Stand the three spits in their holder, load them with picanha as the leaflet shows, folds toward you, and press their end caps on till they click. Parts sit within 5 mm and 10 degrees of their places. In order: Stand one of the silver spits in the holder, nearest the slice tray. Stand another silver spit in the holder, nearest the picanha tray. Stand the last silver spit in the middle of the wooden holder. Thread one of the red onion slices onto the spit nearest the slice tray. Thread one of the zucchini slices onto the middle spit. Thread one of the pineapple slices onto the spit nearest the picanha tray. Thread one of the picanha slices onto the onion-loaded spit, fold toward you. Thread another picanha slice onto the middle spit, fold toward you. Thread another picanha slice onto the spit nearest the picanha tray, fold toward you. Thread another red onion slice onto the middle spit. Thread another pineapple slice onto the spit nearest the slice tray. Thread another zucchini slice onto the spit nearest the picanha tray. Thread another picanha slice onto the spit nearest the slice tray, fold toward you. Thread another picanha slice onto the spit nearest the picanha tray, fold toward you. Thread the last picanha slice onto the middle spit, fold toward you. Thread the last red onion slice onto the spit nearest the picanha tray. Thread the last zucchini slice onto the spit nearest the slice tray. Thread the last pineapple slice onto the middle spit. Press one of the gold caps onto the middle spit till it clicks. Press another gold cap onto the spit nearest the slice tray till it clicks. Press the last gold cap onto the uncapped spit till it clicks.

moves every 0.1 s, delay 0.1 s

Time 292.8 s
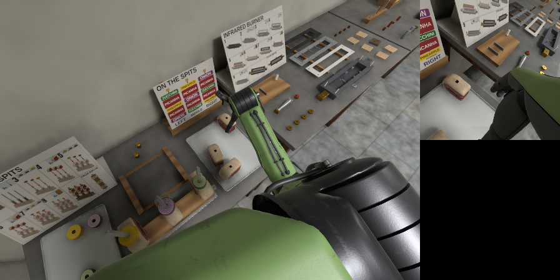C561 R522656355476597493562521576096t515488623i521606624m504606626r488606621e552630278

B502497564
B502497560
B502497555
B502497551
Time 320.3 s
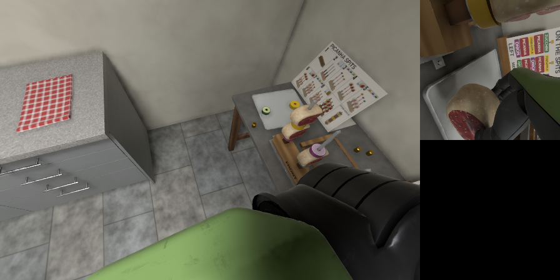C561 R614697254525575439588509546048t517514624i521577625m504577626r487576621e598601228

R442488523496494510500
R448484533498491510500t497513498i500492499
R456481542500489509500
R463478548501488508500
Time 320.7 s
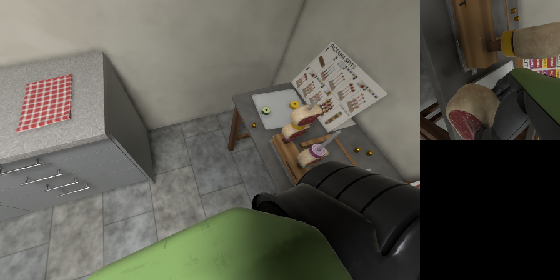C561 R590692264520574436581524554048t517515624i521577625m504577626r487576621e592608228

R469475551502486506500
R473473552503484506500
R475472552504482506500
R475471551504480505500
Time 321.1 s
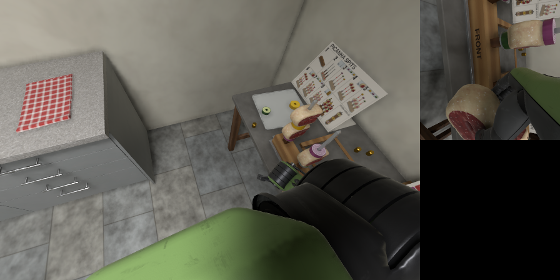C561 R576682286526578443565530570047t516515624i521577625m504577626r487576622e589613238

R474469549504478505500
R472468548504476504500
R469467546504474504500
R467467543504472503500
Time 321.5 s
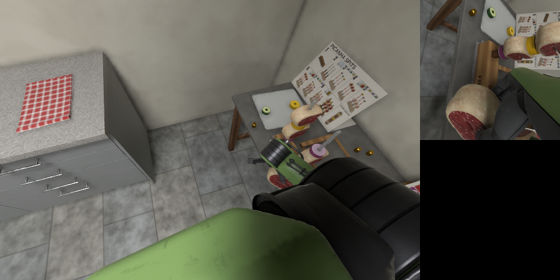C561 R565669308536584459536529589047t516515624i521577625m504577626r487576622e587617249

R464467540504471502500
R462466538504470501500
R459465535504469500500
R458465532504469499500
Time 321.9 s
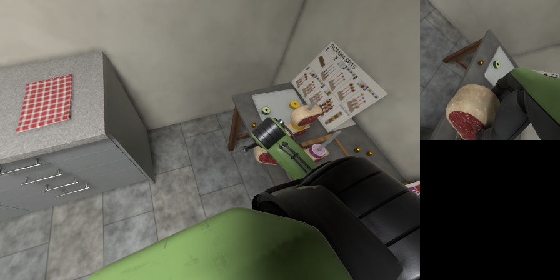C561 R551654327546587482494524597047t515515624i521577625m504577626r487576622e579622260

R456465530505469498500
R455465528505469497500
R455464525506470496500
R454463524507470495500
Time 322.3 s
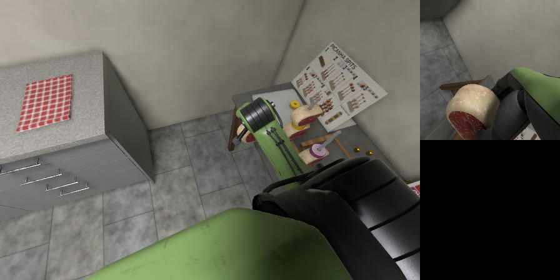C561 R532640342551585511451518585047t515515624i521577625m504577626r487576622e562629270

R455462522507471494500
R455461521508472493500
R456461519509472492500
R458461517510473491500
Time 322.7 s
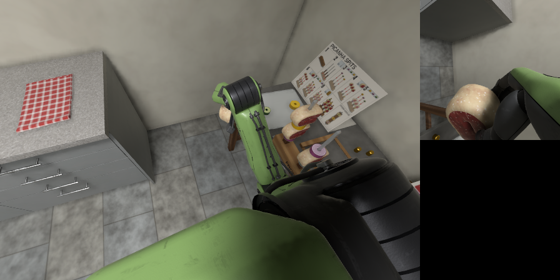C561 R513623353547578542421516559047t515515624i521577625m504577626r487576622e539631280

R465466513510477492500
R473474509508483494500
R486485505504491496500t497513498m501495499r500498500
R496494501
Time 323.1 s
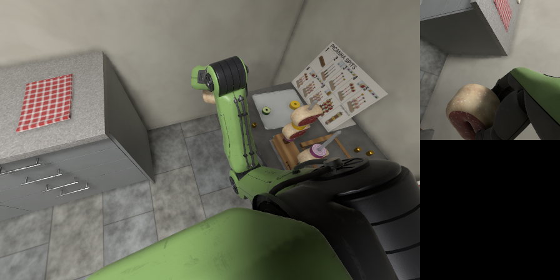C561 R497609360536566566407520532047t515515624i521577625m504577626r487576622e522627287

hold
hold
R500499499501500500500
hold
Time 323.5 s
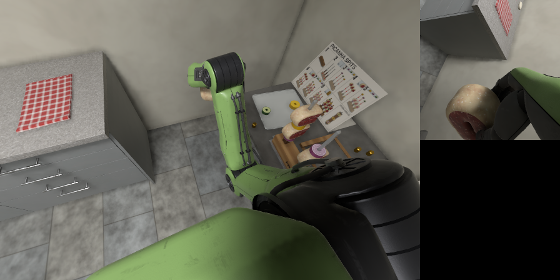C561 R496607361535565567407521529048t515515624i521577625m505577626r487576622e520627287

B498500497
B492500489
B483500476
B475501462
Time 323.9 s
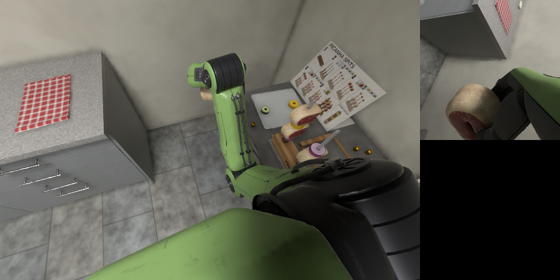C561 R496608361535565568407521529047t515515624i521577625m505577626r487576622e521627286

R503497495 B467502450
R503497496 B460502442
B455503436
R500498497 B451503429
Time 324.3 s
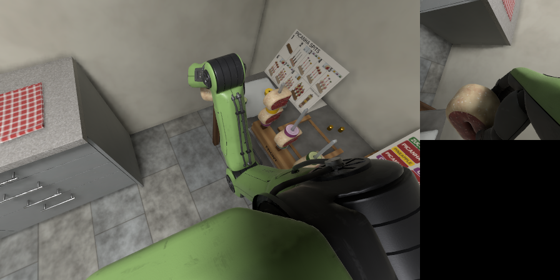C561 R496608361536565568407521529048t515515624i521577625m505577626r487576622e520627287

B449503426
B448504426
Rt499513498r501498499 B448504424
R500498499 B451503429
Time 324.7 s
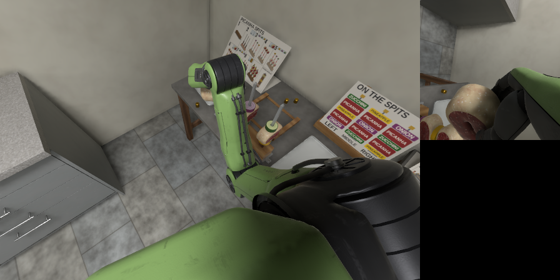C561 R496607361535565568407521529048t515515624i521577625m505577626r487576622e520627287

B455503436
B460503442
B466502451
B473501463
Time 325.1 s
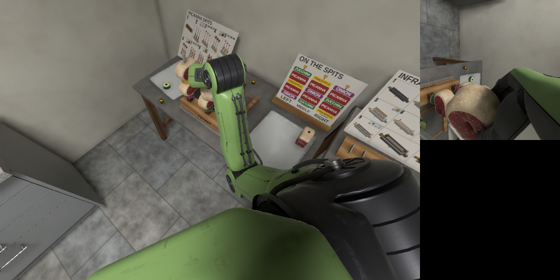C561 R496607361535564568407520529048t515515624i521577625m505577626r488575621e520627287

R498500501 B481501474
B490501485
R497500502
hold
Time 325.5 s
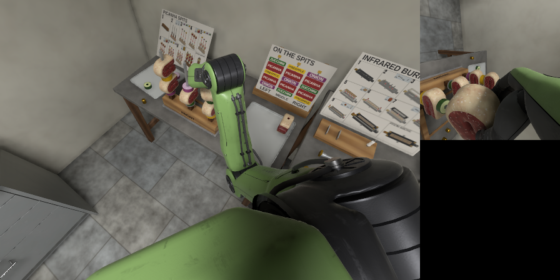C561 R495607361535564568407520529048t515515624i521577625m505577626r488575621e520627288

hold
hold
hold
R501498498
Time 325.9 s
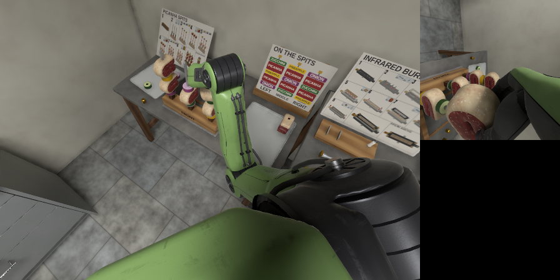C561 R496608361535565568407521529048t515515624i521577625m505577626r488575621e520627287

hold
hold
hold
hold
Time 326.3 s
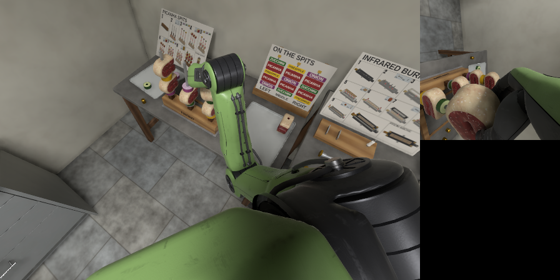C561 R496607361535565568407520529048t515515624i521577625m505577626r488575621e520627287

R498498509500502502500 B500500500
R495499523501505504500
R493499539501508506500
R493499549501510508500
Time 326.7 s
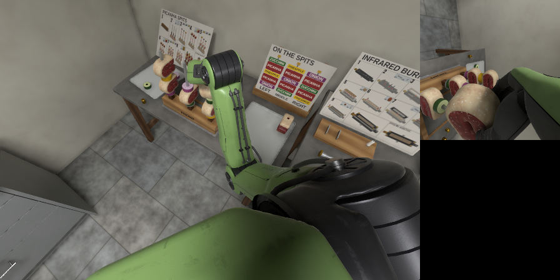C561 R494607366536566567407518532048t515515624i521577625m505577626r488575621e520626290

R495498553502511510500t500513499r500499500
R497498552502511510500
R499497544502510509500
R499496533502507507500
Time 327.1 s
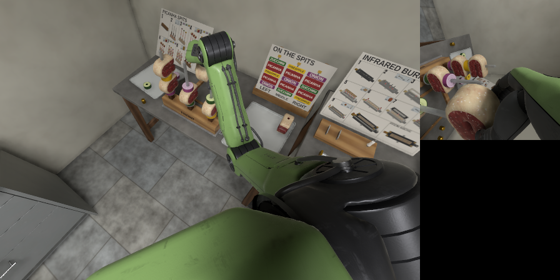C561 R492608388537570561412505547048t516515625i521577625m505577626r488575621e521619301

R499497517502504504500
hold
hold
R500497498
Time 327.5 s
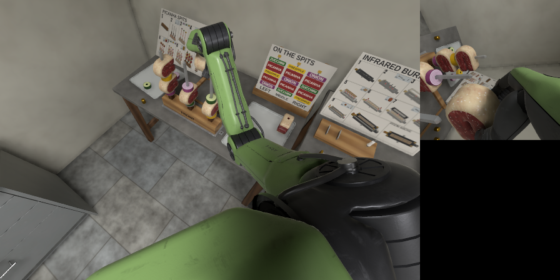C561 R492608397536572560416498554048t516515625i521577625m505577626r488575621e521615305

hold
hold
R500498499t498513498m499494498
hold
